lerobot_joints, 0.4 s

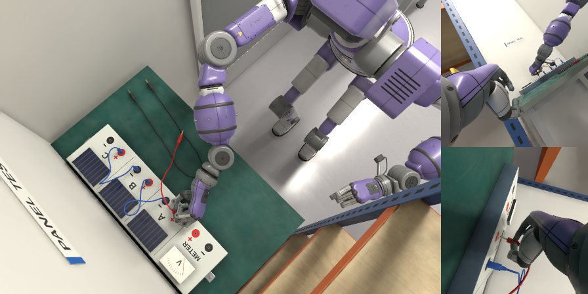R joints 128 10 -118 69 9 -42 37, 784 -12 81, 83 -43 -36, 49 87 8, 1, tips 19 35 106, 19 55 108, 7 45 63, -10 44 55. L joints -20 45 29 131 -6 16 55, 406 280 42, 74 -34 -58, -52 25 -82, 11, tips 18 -29 106, 18 -66 107, 6 -43 74, -10 -40 66. Torso joints 300. Base. Camera 755 173 1123, -20 -22 -96, -72 69 -1
{"right_j1.pos": 127.7, "right_j2.pos": 10.4, "right_j3.pos": -117.9, "right_j4.pos": 68.7, "right_j5.pos": 8.5, "right_j6.pos": -42.3, "right_j7.pos": 37.1, "right_grip.pos": 1, "right_thumb_x.pos": 19.0, "right_thumb_y.pos": 34.6, "right_thumb_z.pos": 106.2, "right_index_x.pos": 18.6, "right_index_y.pos": 55.4, "right_index_z.pos": 107.9, "right_middle_x.pos": 6.8, "right_middle_y.pos": 45.4, "right_middle_z.pos": 62.8, "right_ring_x.pos": -10.1, "right_ring_y.pos": 43.8, "right_ring_z.pos": 55.3, "left_j1.pos": -20.1, "left_j2.pos": 45.3, "left_j3.pos": 28.8, "left_j4.pos": 130.9, "left_j5.pos": -6.0, "left_j6.pos": 15.7, "left_j7.pos": 54.6, "left_grip.pos": 11, "left_thumb_x.pos": 17.8, "left_thumb_y.pos": -28.6, "left_thumb_z.pos": 106.4, "left_index_x.pos": 17.8, "left_index_y.pos": -65.5, "left_index_z.pos": 107.3, "left_middle_x.pos": 6.4, "left_middle_y.pos": -43.1, "left_middle_z.pos": 74.4, "left_ring_x.pos": -10.0, "left_ring_y.pos": -40.0, "left_ring_z.pos": 66.1, "t1.pos": 299.6, "forward.pos": 0.0, "left.pos": 0.0, "turn_left.pos": 0.0}

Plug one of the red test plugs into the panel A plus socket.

{"right_j1.pos": 126.4, "right_j2.pos": 10.3, "right_j3.pos": -117.6, "right_j4.pos": 68.1, "right_j5.pos": 7.2, "right_j6.pos": -42.4, "right_j7.pos": 37.7, "right_grip.pos": 0, "right_thumb_x.pos": 20.4, "right_thumb_y.pos": 46.6, "right_thumb_z.pos": 100.3, "right_index_x.pos": 21.5, "right_index_y.pos": 44.4, "right_index_z.pos": 100.9, "right_middle_x.pos": 6.7, "right_middle_y.pos": 45.5, "right_middle_z.pos": 62.3, "right_ring_x.pos": -10.1, "right_ring_y.pos": 43.9, "right_ring_z.pos": 55.3, "left_j1.pos": -20.0, "left_j2.pos": 45.3, "left_j3.pos": 28.7, "left_j4.pos": 130.8, "left_j5.pos": -6.0, "left_j6.pos": 15.6, "left_j7.pos": 54.6, "left_grip.pos": 12, "left_thumb_x.pos": 17.8, "left_thumb_y.pos": -28.1, "left_thumb_z.pos": 106.3, "left_index_x.pos": 17.7, "left_index_y.pos": -65.6, "left_index_z.pos": 107.3, "left_middle_x.pos": 6.4, "left_middle_y.pos": -43.1, "left_middle_z.pos": 74.5, "left_ring_x.pos": -10.0, "left_ring_y.pos": -40.1, "left_ring_z.pos": 66.6, "t1.pos": 299.6, "forward.pos": 0.0, "left.pos": -0.2, "turn_left.pos": 0.0}
